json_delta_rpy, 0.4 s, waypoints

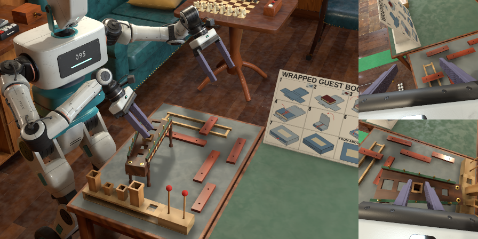R 484 0 155, 54 27 -80, 45 -89 0, 39. L 534 390 251, 61 5 -79, 9 -100 0, 128. Base. Camera 1513 -1022 1196, -54 63 -57, 76 64 -1

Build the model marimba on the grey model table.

{"right": {"position": {"x": 12.0, "y": -71.9, "z": 31.6}, "rotation": {"roll": 0.0, "pitch": 0.5, "yaw": -0.5}, "grip": 0.36}, "left": {"position": {"x": -0.1, "y": 0.0, "z": 0.0}}}
